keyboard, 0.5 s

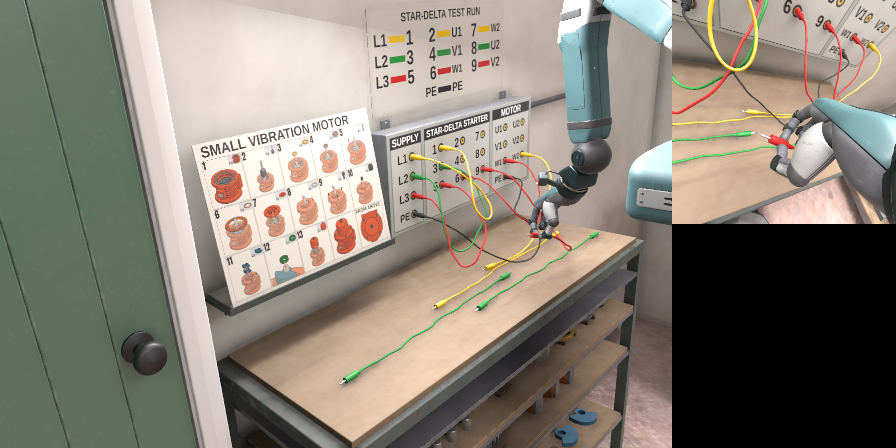R 427 495 1188, -24 96 -14, -4 14 99, 0, tips 18 35 105, 21 56 107, 6 45 62. Camera 1472, -3 33 94, 100 9 0

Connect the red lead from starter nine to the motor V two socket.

> d62 r45 w95 k5 e22 j4 x1 thumb 1 0 1
